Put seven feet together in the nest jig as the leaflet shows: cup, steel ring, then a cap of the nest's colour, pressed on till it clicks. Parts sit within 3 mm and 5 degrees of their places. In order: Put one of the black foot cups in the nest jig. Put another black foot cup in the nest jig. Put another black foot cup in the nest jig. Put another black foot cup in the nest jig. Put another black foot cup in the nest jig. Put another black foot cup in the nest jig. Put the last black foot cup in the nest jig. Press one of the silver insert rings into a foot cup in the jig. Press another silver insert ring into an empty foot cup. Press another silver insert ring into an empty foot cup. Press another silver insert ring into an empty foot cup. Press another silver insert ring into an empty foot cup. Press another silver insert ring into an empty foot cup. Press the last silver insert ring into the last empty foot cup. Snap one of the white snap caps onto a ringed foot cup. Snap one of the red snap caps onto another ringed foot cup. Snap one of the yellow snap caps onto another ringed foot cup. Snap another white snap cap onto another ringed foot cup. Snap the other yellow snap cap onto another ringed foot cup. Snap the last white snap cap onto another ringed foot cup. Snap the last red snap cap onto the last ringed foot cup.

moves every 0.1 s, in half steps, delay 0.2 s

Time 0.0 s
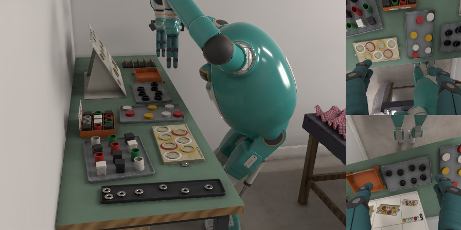C523 R485608696500600501502501400126t500425646i512574647m488574647e484570767 L496592604499600501499499600126t500575645i512426647m488426647e532570548

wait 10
B500501500
B500503501
B499505501
B499508502
B498512502
B498515503
B498517504
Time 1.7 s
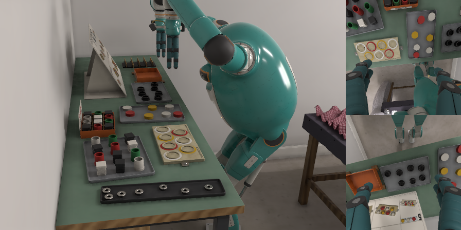C523 R485608693500600501502500400126t500425646i512574647m488574647e484570763 L497592601499600501499499600126t500575645i512426647m488426647e533570545

B497519504
B497522505
B496524505
B496526506
B496528506
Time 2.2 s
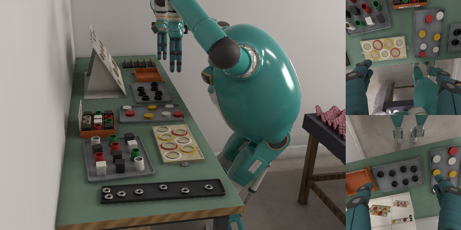C523 R486608682500600500504500400126t500425646i512574647m488574647e484570751 L500592590499600500497499600126t500575645i512426647m488426647e537570533

B496531507
B495533507
B495534507
B495535507
B495536508
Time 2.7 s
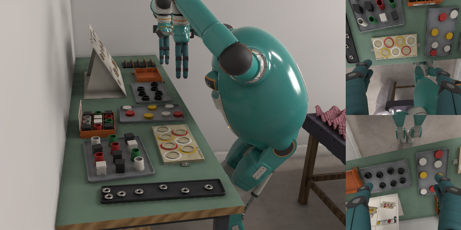C523 R489608663500600501506501400126t500425646i512574647m488574647e485570732 L504592572499600501495499600126t500575645i512426647m488426647e543570515

B494538508
B494539508
B494540509
B494540509
B494540509
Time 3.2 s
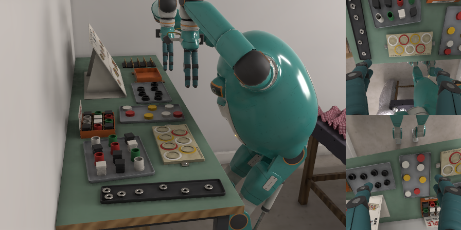C523 R493608640500600501509501400126t500425646i512574647m488574647e487570709 L511592550499600501492499600126t500575645i512426647m488426647e551570494

B494540509
B494540509
B495540508
B495540508
B494539508
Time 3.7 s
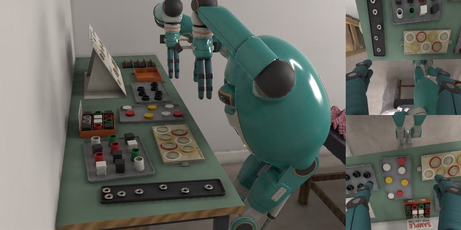C523 R498608616500600501512501401126t500425646i512574647m488574647e489570684 L519592526499600501489499599126t500575645i512426647m488426647e561570472

B494538508
B495536508
B495535508
B495534508
B495533507
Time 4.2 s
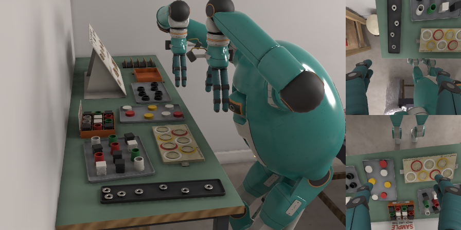C523 R503608593500600501515501401126t500425646i512574647m488574647e493570662 L527592504499600501486499599126t500575645i512426647m488426647e571570452

B495531506
B496528506
B497526506
B497524505
B497522505
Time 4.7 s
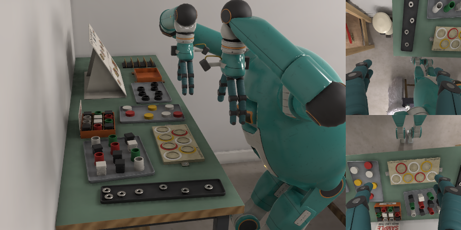C523 R508608575500600501518501402126t500425646i512574647m488574647e496570644 L534592486499600501483499599126t500575645i512426647m488426647e579570435

B497520504
B497517504
B498514503
B498511503
B499508502
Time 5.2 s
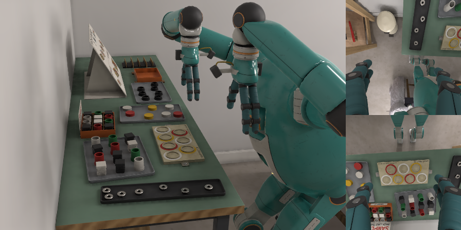C523 R511608563500600501519501402126t500425646i512574647m488574647e498570632 L539592475499600501481499598126t500575645i512426647m488426647e584570425

B499506501
hold
hold
hold
hold
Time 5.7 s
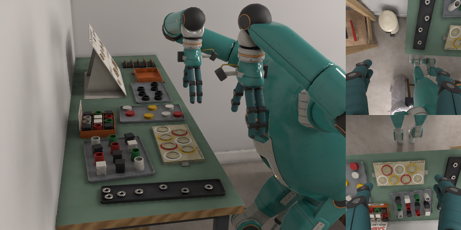C523 R513608560500600501520501402126t500425646i512574647m488574647e499570629 L541592471499600501481499598126t500575645i512426647m488426647e585570423

hold
R499500502t500501500i500499500m500499500 Lt500499500i500501500m500501500
R496504514t500509500i500491500m500491500e507492522 Lt500491500i500509500m500509500
R492508530t500512500i500488500m500488500e514488541 Lt500488500i500512500m500512500
R486512553t500511499i500489499m500489499e519496558 Lt500489500i500511500m500511500
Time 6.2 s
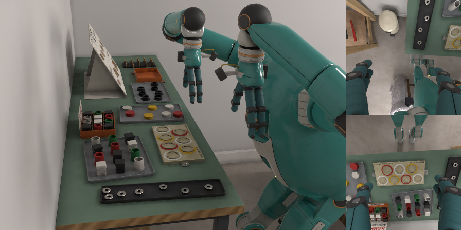C523 R512608560500600501520501402126t500426646i512573647m488573647e499570631 L540592471499600501481499598126t500574646i512427647m488427647e585570423

R482518570500502500500t500508499i500490499m500490499e523510578 Lt500492500i500511500m500511500
R479522585t500506500i500489500m500489500 Lt500494500i500511500m500511500
R476524590500504500500t500506500i500488500m500488500 Lt500494500i500511500m500511500
R475524591t500506500i500488500m500488500 Lt500494500i500511500m500511500
R475524591500502500500t500507500i500488500m500488500 Lt500493500i500511496m500511496
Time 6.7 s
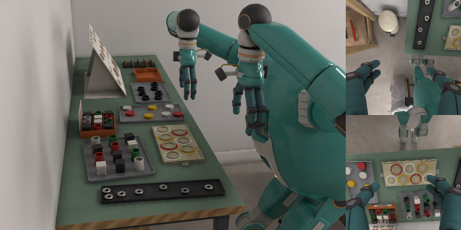C523 R508613577500600500519500402094t500442646i512553647m488554647e506572652 L540592471499600501481499598095t500558646i512446647m488446647e585570423

R475522591500502500500t500508500i500488500m500488500 Lt500492499i500511491m500511491
R477522593500504500500t500509500i500488500m500488500 Lt500492500i500513485m500513485
R477524593t500509500i500488500m500488500 Lt500491496i500511488m500511488
R474524593502504501500t500509500i500495500m500495500 Lt500491493i500510493m500510493
R474524593t500509500i500495500m500495500 Lt500491489i500510497m500510497
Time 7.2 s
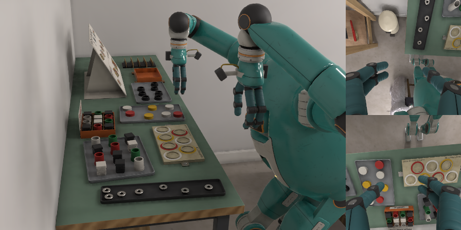C523 R502619602500600500516500401064t500453646i512535647m488535647e524576674 L540592471499600501481499598064t500547646i512466635m488466635e585570423

R475522591502504501500t500512500 Lt500488487i500506499m500506499
R477522593t500503500 Lt500490491i500505500m500505500
R477524593500502500500t500512498i500489498m500489498 Lt500492495i500502500m500502500
R477524593500502500500t500502500i500499500m500499500 Lt500494499
R475524591502504501500t500511498i500494499m500494499 Lt500495500
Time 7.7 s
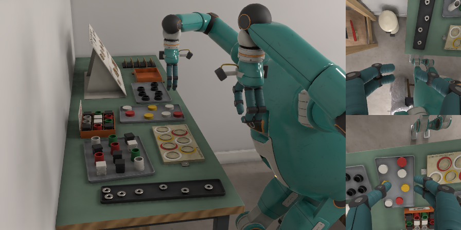C523 R495625627500600500513500401046t500466646i512529647m488529647e543574685 L540592471499600501481499598036t500530630i512477631m488477631e585570423

R475524591502504501500t500500501i500504501m500504501 Lt500496500
R475522591
R475522594501504503500
R477524593
R477524593502504501500t500499500m500501500
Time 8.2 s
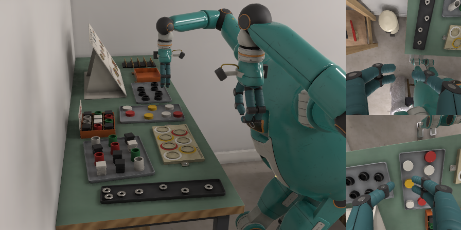C523 R489632651501600500511500401038t500472646i512527647m488527647e554570688 L540592471499600501481499598029t500524629i512478631m488478631e585570423

R477524593i500501500
R477524593500502500500
R477524593500502500500
R476524590502504501500
R476526590
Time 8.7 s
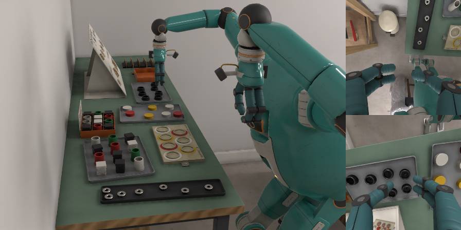C523 R483638676501600499508499400040t500470646i512528647m488528647e555571688 L540592471499600501481499598029t500524629i512478631m488478631e585570423

R478528584502502501500
R482532574502502501500
R487532552502502501500
R493528529
R496514509
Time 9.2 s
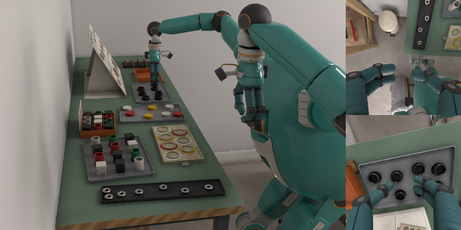C523 R477646698500600499505499400040t500470646i512528647m488528647e549575688 L540592472499600501481499598029t500524629i512478631m488478631e585570423

R499504502
hold
hold
R506510499
R509518497
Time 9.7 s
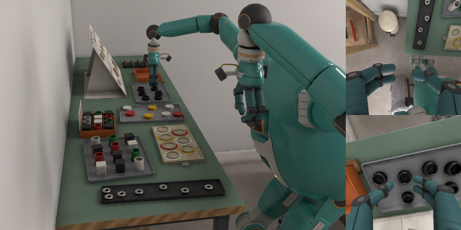C523 R476649700500600500505500400040t500470646i512528647m488528647e548576688 L540592471499600501481499598029t500524629i512478631m488478631e585570423

R508524498
R503524499
R500518500
hold
hold
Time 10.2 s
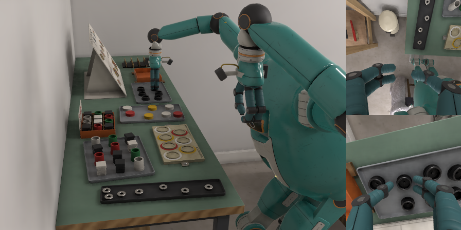C523 R478654700500600500505500400040t500470646i512528647m488528647e549576688 L540592471499600501481499598029t500524629i512478631m488478631e585570423

hold
R497498501t500509500i500491500m500491500
R496498499t500502500i500499500m500499500
Rt500507498i500495499m500495499
Rt500506500i500494500m500495500
Rt500505500i500495500m500495500
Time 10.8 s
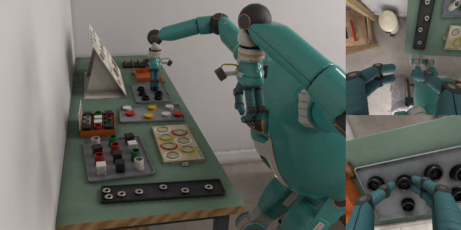C523 R477654700500600500505500400032t500475646i512525647m488524647e548576688 L540592471499600501481499598029t500524629i512478631m488478631e585570423

Rt500498500i500501500m500495500
Rt500505498i500496498m500497498
Rt500511496i500492497m500494497
Rt500512496
R500496500
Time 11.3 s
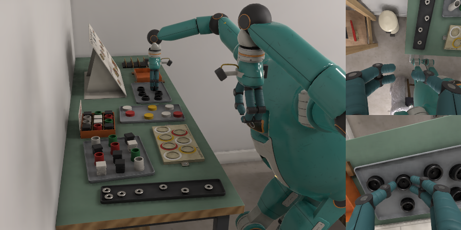C523 R477654700500600500505500400026t500478645i512522646m488520646e548576688 L540592471499600501481499598029t500524629i512478631m488478631e585570423

R501482496t500509497i500492498m500493498
R502466487
R506458458t500510497
R510460427
R513472405i500491498
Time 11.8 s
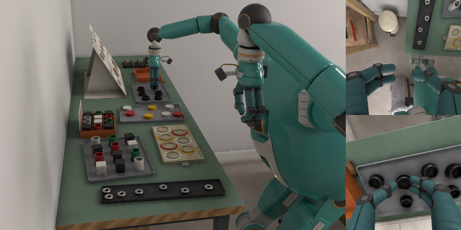C523 R477649698500600500505500400025t500479645i512522646m488521646e551574688 L540592472499600500481499598029t500524629i512478631m488478631e585570423

R514486396m500492498
R515496392t500511496
R513500391i500490497
R513500391
R513500391t500512496m500491498
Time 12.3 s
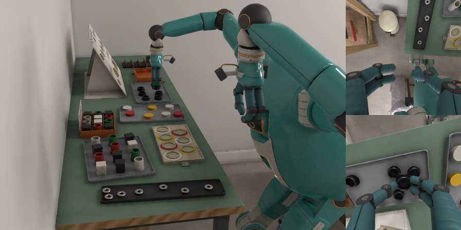C523 R481644672500600501505501400024t500479645i512522646m488520646e552572688 L540592471499600500481499598029t500524629i512478631m488478631e585570423

R515500392
R515500392i500489497
R514500394498500499500m500491497e451522487
R515500392t500513496m500490497e443522481
R513498391t500513495e437520475
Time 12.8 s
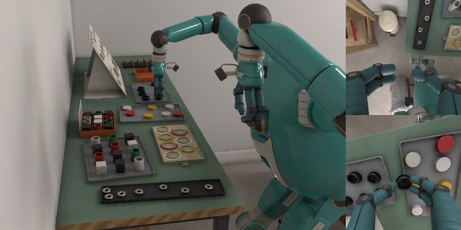C523 R485644643500600501505501400024t500480645i512521646m488520646e543577686 L540592471499600500481499598029t500524629i512478631m488478631e585570423

R515502392498500499500i500489496e431522466
R515500392
R515500392
R515500392
R515500392498500499500
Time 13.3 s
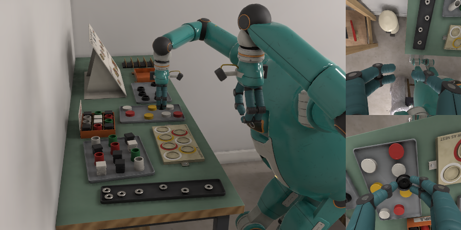C523 R488644614500600500505500400024t500480645i512521646m488520646e524583676 L540592471499600500481499598029t500524629i512478631m488478631e585570423

R515500392
R515500392
R515500392e437508407
R515500392
R515500392
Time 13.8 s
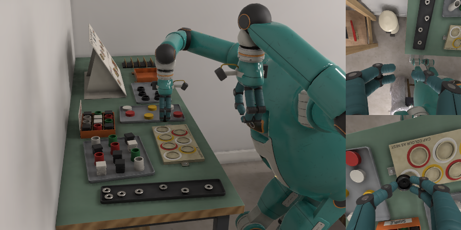C523 R492644585500600500505500400024t500480645i512521646m488520646e505588655 L540592471499600500481499598029t500524629i512478631m488478631e585570423

R515502392
R514500394
R514502394
R514506396
R513510405e491500405
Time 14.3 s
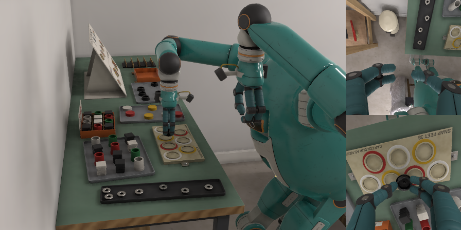C523 R496644556500600500505500400024t500480645i512521646m488520646e494591627 L540592471499600500481499598029t500524629i512478631m488478631e585570423

R510516432
R505518460
R502514482
hold
hold
